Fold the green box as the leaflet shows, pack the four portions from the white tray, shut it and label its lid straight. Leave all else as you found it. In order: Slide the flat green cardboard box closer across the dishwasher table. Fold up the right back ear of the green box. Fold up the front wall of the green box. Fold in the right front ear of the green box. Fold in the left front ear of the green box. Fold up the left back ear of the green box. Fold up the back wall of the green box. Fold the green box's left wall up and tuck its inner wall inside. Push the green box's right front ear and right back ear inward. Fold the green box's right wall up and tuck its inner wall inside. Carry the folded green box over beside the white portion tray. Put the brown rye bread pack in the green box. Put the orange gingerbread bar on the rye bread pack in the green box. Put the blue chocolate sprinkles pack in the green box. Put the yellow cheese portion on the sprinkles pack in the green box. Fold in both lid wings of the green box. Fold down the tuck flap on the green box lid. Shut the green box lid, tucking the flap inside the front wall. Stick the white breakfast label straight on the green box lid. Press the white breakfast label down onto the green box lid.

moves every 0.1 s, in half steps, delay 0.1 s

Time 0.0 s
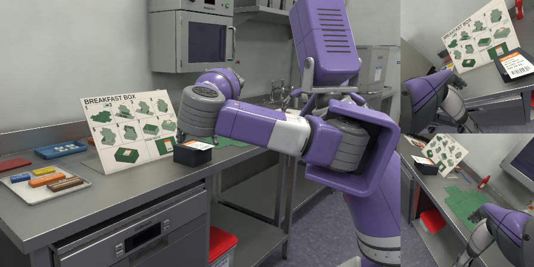C515 R616568622500600500407500536096t515488623i521606624m504606625r487607622e664561561 L499570501500600500593500464096t515512623i521394624m504394625r487393622e500530420

hold
R500496500 L500494500e499504502
R500484500e490502507 L500482500e495514506
R500468500e479498514 L500466500e497516510
R500452500500500503500e475488516 L500450500500500503500e500506513
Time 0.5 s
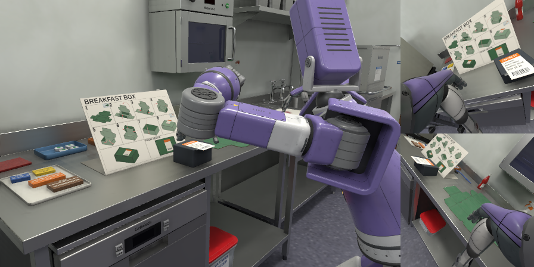C515 R616565622500600500407500536096t515488623i521606624m504606625r487607622e662561563 L499566501500600500593500464096t515512623i521394624m504394625r487393622e500532421

R500444500e480474513 L500440500e504490511
R501450498e487468510 L501450498e507482508
R500460500e492470507 L501460498e508482503
R500460500e491470506 L502460501e509480504
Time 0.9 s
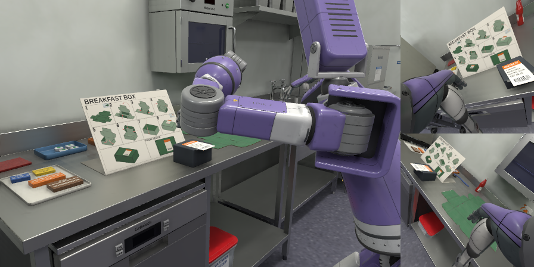C515 R616556622499600500407499536096t515488623i521606624m504606625r487607622e659557565 L499556501499600500593501464096t515512623i521394624m504394625r487393622e500530422

R500456500e492466504 L502456501e512476504
R500454500e495462504 L500452500502500501500e513472503
R500458500e495466504 L500458500e514476501
R500464500500500500500e495470504 L500466500e516480502
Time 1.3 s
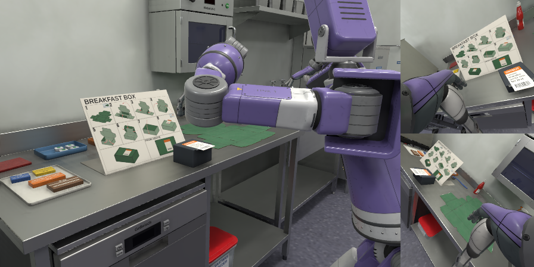C515 R616547622499600500407499536096t515488623i521606624m504606625r487607622e657549566 L499547501498600501593502464096t515512623i521394624m504394625r487393622e503525423

R500462500e493468502 L500464500e520482503
R500468500e494468501 L500472500498500499500e523488503
R497480500500500497500e494476501 L499486502500500497500e523498503
Re492490501 L497502500500500497500e516516505
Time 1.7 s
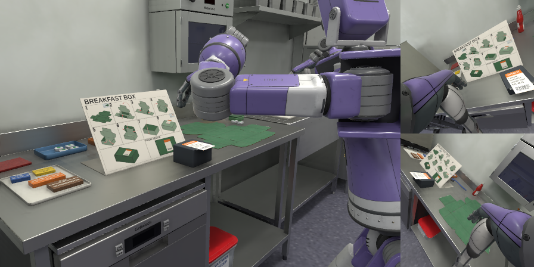C515 R616539622499600500407499536096t515488623i521606624m504606625r487607622e656541566 L499540501499600501593501464096t515512623i521394624m504394625r487393622e508521423

R499504502 L497510500e506520505
hold
hold
hold
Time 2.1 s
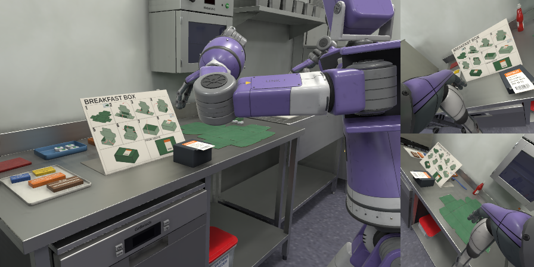C515 R616540622500600500407500536096t515488623i521606624m504606625r487607622e655542566 L499541501500600500593500464096t515512623i521394624m504394625r487393622e509524424

hold
B500498499
B500496498
B501493497
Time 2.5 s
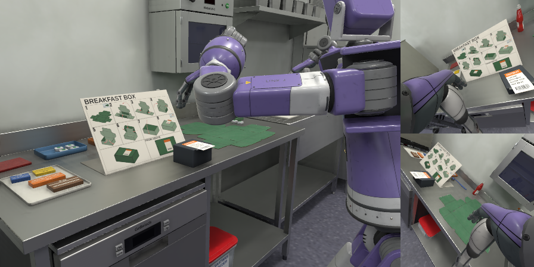C515 R616539622500600500407500536096t515488623i521606624m504606625r487607622e655542567 L499541501500600500593500464096t515512623i521394624m504394625r487393622e509524424

B501490496
L500500500 B501487495
B501484494
B501482493
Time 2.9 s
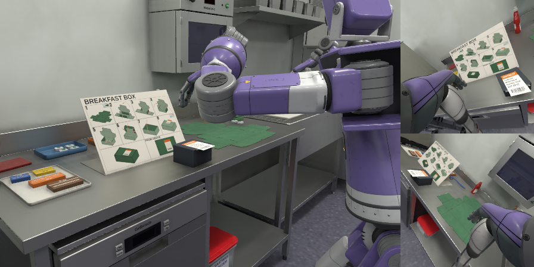C515 R619539627500600500407500537096t515488623i521606624m504606625r487607622e658542570 L501541507500600500593500463096t515512623i521394624m504394625r487393622e509524429

R500500500 B501479491
B501477490
B502474490
B502472489
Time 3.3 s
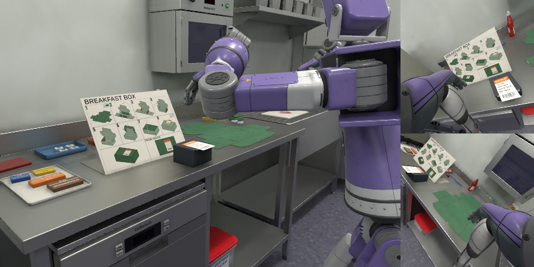C515 R627539635500600500408500539096t515488623i521606624m504606625r487607622e663542576 L505541518500600500592500461096t515512623i521394624m504394625r487393622e512524439

B502470488
B502468487
B502466486
B502465485
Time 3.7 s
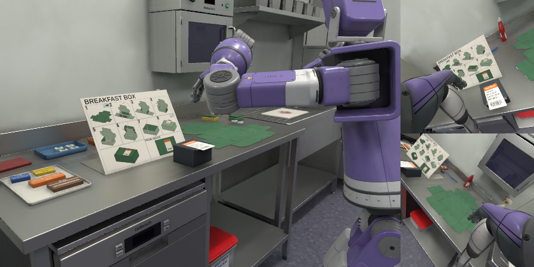C515 R637539646500600500410500543096t515488623i521606624m504606625r487607622e671542586 L511541533500600500591500458096t515512623i521394624m504394625r487393622e515524454

B502463485
B502462485
B502461484
B502460483
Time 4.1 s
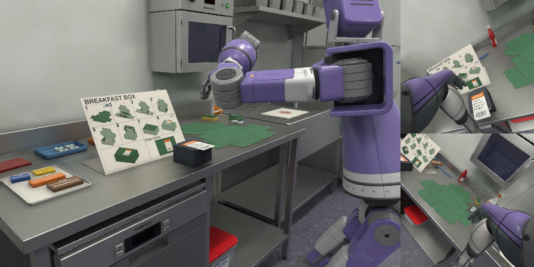C515 R650539660500600500411500547096t515488623i521606624m504606625r487607622e681542598 L520541553500600500589500454096t515512623i521394624m504394625r487393622e520524473

B502459483
B502458483
B502457483
B503457483
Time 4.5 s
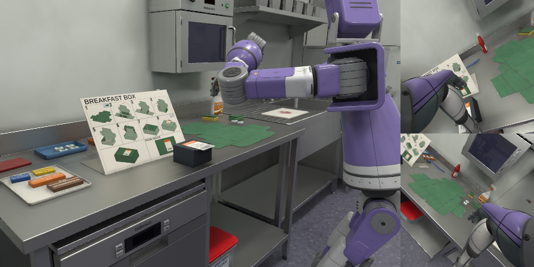C515 R667539675500600500414500551096t515488623i521606624m504606625r487607622e697542614 L532541576500600500586500449096t515512623i521394624m504394625r487393622e528524498

B503458483
B502458483
B502459483
B502459483
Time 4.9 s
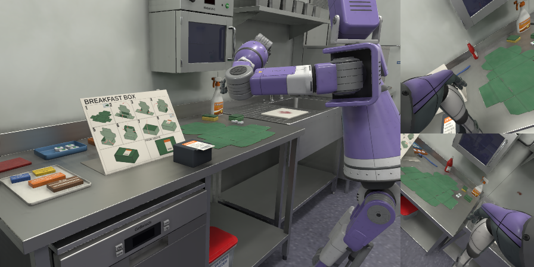C515 R681539687500600500416500555096t515488623i521606624m504606625r487607622e706542623 L541541593500600500584500445096t515512623i521394624m504394625r487393622e533524514

B502460483
B502460484
B502462485
B502464485
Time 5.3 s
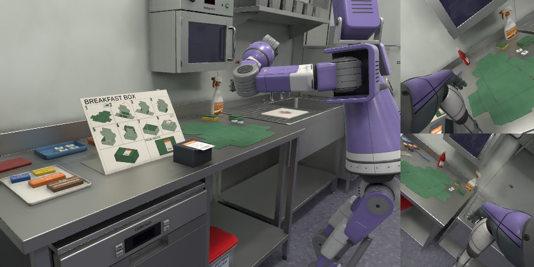C515 R698539699500600500419500559096t515488623i521606624m504606625r487607622e720542634 L554541612500600500581500441096t515512623i521394624m504394625r487393622e542524533

B502465486
B502467487
B502469487
B502471488
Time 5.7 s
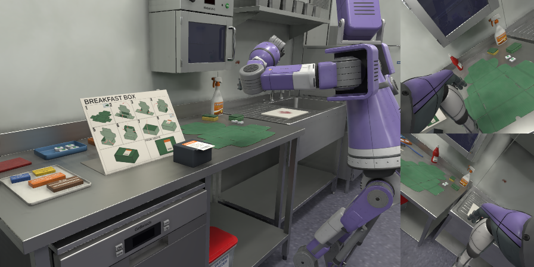C515 R713539710500600500422500562096t515488623i521606624m504606625r487607622e734542645 L566541630500600500578500438096t515512623i521394624m504394625r487393622e551524553

B502473489
B502475490
B501477491
B501480492
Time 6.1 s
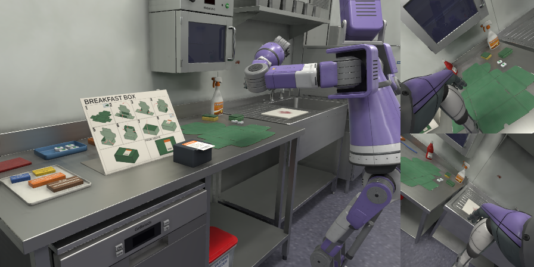C515 R723539716500600500424500564096t515488623i521606624m504606625r487607622e741542650 L573541640500600500577500436096t515512623i521394624m504394625r487393622e556524563

B501483493
B501486494
B501489495
B501491496
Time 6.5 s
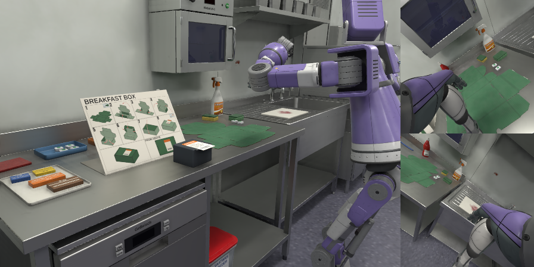C515 R730539720500600500425500566096t515488623i521606624m504606625r487607622e747542654 L579541647500600500575500434096t515512623i521394624m504394625r487393622e561524571

B500494497
hold
hold
hold
